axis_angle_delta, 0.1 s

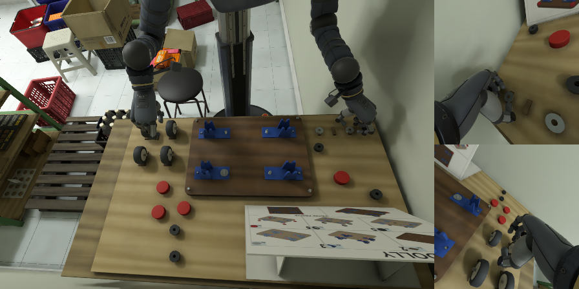R 362 -386 993, 1 0 -100, 95 -30 1, 22, tips 16 21 106, 17 73 108, 6 43 74, -10 40 66, -21 39 60. L 486 233 875, 0 0 -100, -83 -56 0, 23, tips 16 -21 106, 17 -73 108, 6 -44 74, -10 -40 66, -22 -39 60. Camera 801 -253 1548, -51 4 -86, 25 96 -11

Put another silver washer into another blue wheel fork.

right position: 0.0 0.0 0.0; gripper: 2.2; thumb: 0.0 0.0 0.0; index: 0.0 0.0 0.0; middle: 0.0 0.0 0.0; ring: 0.0 0.0 0.0; little: 0.0 0.0 0.0
left position: -0.1 0.0 -0.8; rotation: -0.36 -0.93 0.02 0.5; gripper: 2.3; thumb: 0.0 0.0 0.0; index: -0.1 0.1 0.0; middle: 0.0 0.0 0.0; ring: 0.0 0.0 -0.1; little: 0.0 0.0 0.0
